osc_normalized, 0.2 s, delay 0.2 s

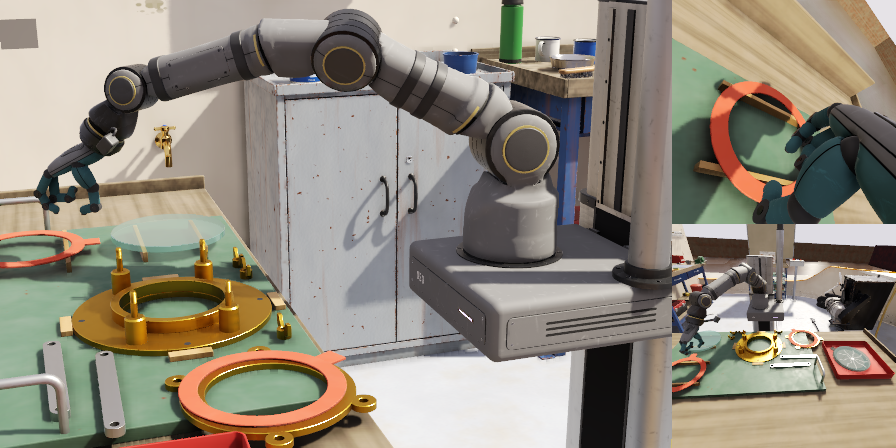R 652 -243 88, 0 -1 -100, 88 -47 1, 20, tips 13 17 90, 14 62 91, 5 36 62. Base. Camera 676 1174 476, -28 -92 -29, -96 29 -1

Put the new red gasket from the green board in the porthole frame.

[-0.001, 0.001, -0.110, 0.015, -0.004, 0.000, 0.50, 0.000, 0.000, 0.000, 0.000, 0.000, 0.000, 0.000, 0.000, 0.000, 0.000, 0.000, 0.000]
